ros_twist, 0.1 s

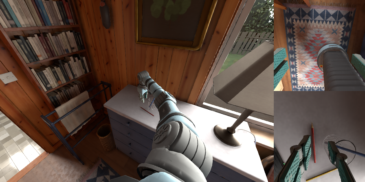R 341 -658 132, 5 -21 -98, -29 -94 19, 36. L 552 212 165, 0 0 -100, 0 -100 0, 120. Camera 65 -75 664, 41 -70 -58, -86 -51 0

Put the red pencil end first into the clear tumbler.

right_twist: {linear: {x: -0.017, y: 0.006, z: -0.161}, angular: {x: 0.01, y: -0.01, z: 0.11}}
right_gripper: {position: 0.036}
left_twist: {linear: {x: 0.000, y: 0.000, z: 0.000}, angular: {x: 0.00, y: 0.00, z: 0.00}}
left_gripper: {position: 0.120}
